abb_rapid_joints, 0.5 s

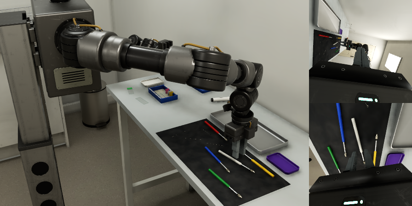R joints 88 47 -110 87 -69 0 22, 533 -404 47, 0 0 -100, 95 30 0, 22. L joints 26 37 -37 117 -25 -1 141, 519 62 230, 43 -90 0, 0 0 100, 0. Torso joints 803. Camera -36 -1265 751, 27 85 -45, 95 -32 -3
T_ROB_R: MoveAbsJ [88.1,47.2,-109.8,86.8,-69.0,-0.2,22.0], vmax, fine, tool0;
T_ROB_R: g_MoveTo 22.3;
T_ROB_L: MoveAbsJ [26.4,37.0,-37.2,117.1,-25.5,-1.2,141.4], vmax, fine, tool0;
T_ROB_L: g_MoveTo 0.0;
Set_torso [802.8];

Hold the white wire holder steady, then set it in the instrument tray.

T_ROB_R: MoveAbsJ [84.1,45.9,-110.3,83.5,-65.3,-1.5,20.3], vmax, fine, tool0;
